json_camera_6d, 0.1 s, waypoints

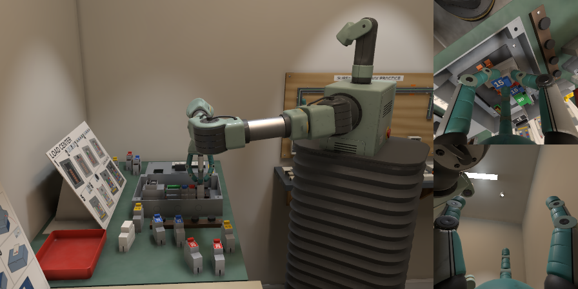R 438 -180 1524, -7 -91 -41, -51 -32 80, 142, tips 0 -82 147, 71 41 147, -71 41 147. L -58 121 1325, 0 99 12, 7 12 -99, 22, tips 0 18 145, 17 -9 146, -17 -10 146. Base. Camera 604, 1 -96 -29
{"right": {"position": [0.438, -0.180, 1.524], "rotation": [0.856, -0.264, 0.445, -0.513, -0.320, 0.797], "gripper": 0.142, "thumb": [0.000, -0.082, 0.147], "index": [0.071, 0.041, 0.147], "middle": [-0.071, 0.041, 0.147]}, "left": {"position": [-0.058, 0.121, 1.325], "rotation": [0.998, -0.010, 0.068, 0.069, 0.124, -0.990], "gripper": 0.022, "thumb": [0.000, 0.018, 0.145], "index": [0.017, -0.009, 0.146], "middle": [-0.017, -0.010, 0.146]}, "base": [0.000, 0.000, 0.000]}

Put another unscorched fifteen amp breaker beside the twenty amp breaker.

{"right": {"position": [0.437, -0.180, 1.524], "rotation": [0.854, -0.263, 0.448, -0.515, -0.316, 0.797], "gripper": 0.142, "thumb": [0.000, -0.082, 0.147], "index": [0.071, 0.041, 0.147], "middle": [-0.071, 0.041, 0.147]}, "left": {"position": [-0.063, 0.123, 1.325], "rotation": [0.998, -0.010, 0.066, 0.066, 0.123, -0.990], "gripper": 0.008, "thumb": [0.000, 0.007, 0.140], "index": [-0.001, 0.000, 0.136], "middle": [0.001, -0.001, 0.136]}, "base": [0.000, 0.000, 0.000]}
